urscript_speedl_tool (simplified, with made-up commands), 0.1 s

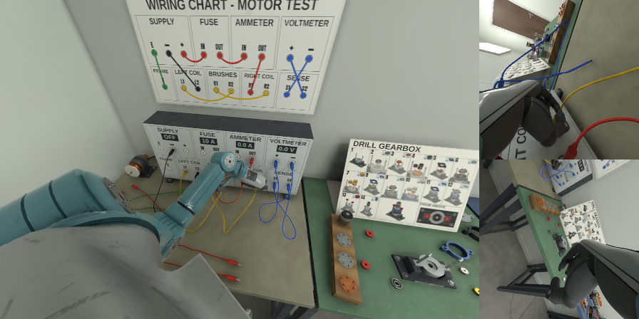R 501 470 -114, 39 92 3, -6 0 100, 11, tips 18 28 106, 17 66 108, 6 43 74. L 71 570 500, 14 88 45, -96 1 29, 0, tips 20 -39 104, 19 -53 107, 7 -45 63. Base. Head 46 40. Camera 633, 0 64 76, 100 0 0

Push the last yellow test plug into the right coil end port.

right: speedl(in_tool([0.000, 0.000, 0.000, 0.00, 0.00, 0.00]), a=5)
right: rq_move(225)
right: set_thumb([0.000, 0.000, 0.000])
right: set_index([0.000, 0.000, 0.000])
right: set_middle([0.000, 0.000, 0.000])
left: speedl(in_tool([0.007, -0.003, -0.004, 0.00, 0.00, 0.00]), a=5)
left: rq_move(254)
left: set_thumb([0.000, 0.000, 0.000])
left: set_index([0.000, 0.000, 0.000])
left: set_middle([0.000, 0.000, 0.000])
set_base([0.000, 0.000, 0.00])
set_head([0.00, 0.00])
